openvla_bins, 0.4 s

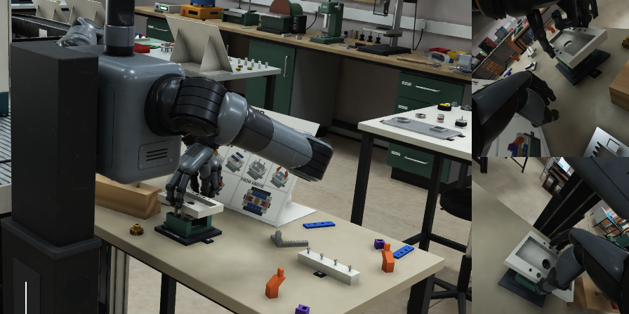R -113 103 1814, -9 96 28, -69 15 -71, 81, tips 17 -1 124, 28 96 125, 6 97 124, -14 42 56. L -97 99 1976, -8 95 29, -65 -28 71, 19, tips 17 -29 123, 25 -64 125, 6 -64 125, -13 -41 67. Base. Camera 734, 8 -95 -29

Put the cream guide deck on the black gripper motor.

127 137 131 128 128 128 175 128 128 128 128 128 128 128 128 128 128 128 128 128 128 128 128 128 128 50 128 128 128 128 128 128 128 128 128 128 128 128 128 128 128
